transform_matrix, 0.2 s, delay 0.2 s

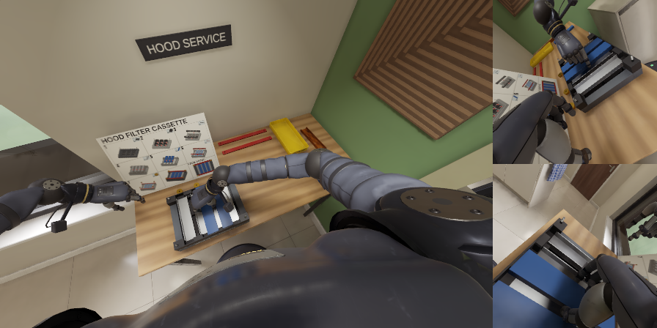R 368 76 59, 2 0 -100, -8 100 0, 25, tips 16 18 124, 15 72 125, 7 45 63, -10 42 56, -22 42 51. L 439 329 137, 0 0 -100, -7 100 0, 40, tips 15 -9 124, 15 -84 126, 6 -44 74, -10 -40 66, -21 -39 60. Base. Head -18 58. Camera 116 -21 747, 50 -16 -85, -31 -95 0
right matrix: -0.996 -0.081 0.022 0.368 -0.081 0.997 0.003 0.076 -0.022 0.002 -1.000 0.059; gripper: 0.025; thumb: 0.016 0.018 0.124; index: 0.015 0.072 0.125; middle: 0.007 0.045 0.063; ring: -0.010 0.042 0.056; little: -0.022 0.042 0.051
left matrix: -0.997 -0.074 0.001 0.439 -0.074 0.997 -0.001 0.329 -0.001 -0.001 -1.000 0.137; gripper: 0.040; thumb: 0.015 -0.009 0.124; index: 0.015 -0.084 0.126; middle: 0.006 -0.044 0.074; ring: -0.010 -0.040 0.066; little: -0.021 -0.039 0.060
base: 0.000 0.000 0.000
head: -0.315 1.013

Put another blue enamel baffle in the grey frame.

right matrix: -0.996 -0.090 0.022 0.368 -0.090 0.996 0.003 0.076 -0.022 0.001 -1.000 0.059; gripper: 0.028; thumb: 0.015 0.015 0.124; index: 0.015 0.075 0.126; little: -0.021 0.041 0.052
left matrix: -0.997 -0.074 0.001 0.438 -0.074 0.997 -0.001 0.329 -0.001 -0.001 -1.000 0.137; gripper: 0.039; middle: 0.006 -0.044 0.073
head: -0.318 1.011
